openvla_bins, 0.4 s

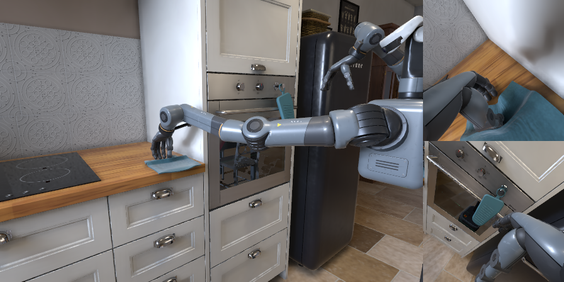R 543 -231 1049, 1 98 19, -60 -15 79, 96, tips 17 -13 122, 29 106 123, 6 107 125, -18 107 121. L -202 70 1068, 2 98 21, 61 15 -77, 40, tips 17 -19 123, 26 -76 125, 6 -76 125, -15 -76 121. Camera 1201, -1 -98 -19

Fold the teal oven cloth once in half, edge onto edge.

128 128 128 128 128 128 255 128 128 128 128 128 128 128 128 128 128 128 128 128 128 128 128 128 127 137 129 130 128 128 128 128 128 128 128 128 128 128
